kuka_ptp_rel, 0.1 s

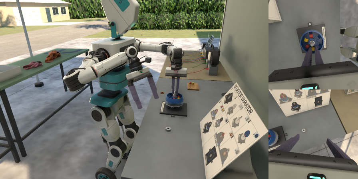R joints 72 73 -53 125 -105 98 62, 449 -353 189, 41 -11 -91, -27 -96 0, 126. L joints 88 3 -82 69 -95 96 -13, 501 -25 108, 0 0 -100, -98 -20 0, 13. Torso joints 369. Base. Camera 781 -1136 625, -43 81 -40, 89 45 -3

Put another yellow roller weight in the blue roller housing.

L: PTP_REL {A1 -0.19, A2 0.04, A3 -0.13, A4 0.03, A5 -0.12, A6 -0.20, A7 -0.02}
L: GRIP(0.0)
